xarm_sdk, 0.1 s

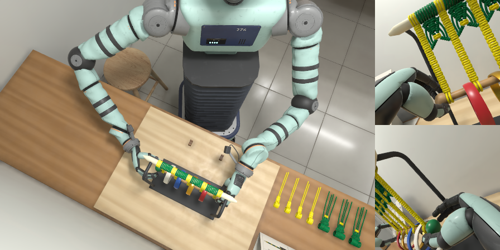R 517 -244 937, 27 96 -1, 96 -27 0, 34, tips 12 16 105, 18 62 105, 3 63 105. L 617 -24 937, 43 -53 -73, -81 12 -57, 17, tips 13 -25 104, 18 -54 105, 3 -54 105. Base. Camera 659 -131 1895, -30 -1 -95, -1 100 0
right.set_servo_cartesian([517.3, -243.7, 937.0, 141.4, -89.6, 113.1])
right.set_gripper_position(354)
right.move_thumb(12.2, 16.1, 104.6)
right.move_index(17.9, 62.0, 105.0)
right.move_middle(3.1, 62.6, 105.0)
left.set_servo_cartesian([617.4, -23.6, 936.8, -142.1, -22.4, -115.1])
left.set_gripper_position(179)
left.move_thumb(12.8, -24.6, 104.3)
left.move_index(18.4, -53.9, 105.1)
left.move_middle(3.2, -54.3, 104.6)
base.move(0.0, 0.0, 0.0)

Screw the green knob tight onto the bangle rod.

right.set_servo_cartesian([516.6, -242.8, 936.1, 99.4, -61.6, 155.0])
right.set_gripper_position(359)
right.move_thumb(12.7, 15.8, 104.6)
right.move_index(18.0, 62.1, 105.0)
right.move_middle(3.1, 62.6, 104.9)
left.set_servo_cartesian([617.4, -23.6, 937.4, -142.0, -22.5, -115.1])
left.set_gripper_position(20)
left.move_thumb(16.0, -46.5, 96.3)
left.move_index(17.3, -41.3, 101.0)
left.move_middle(3.3, -47.7, 101.9)
base.move(0.1, -0.1, 0.0)
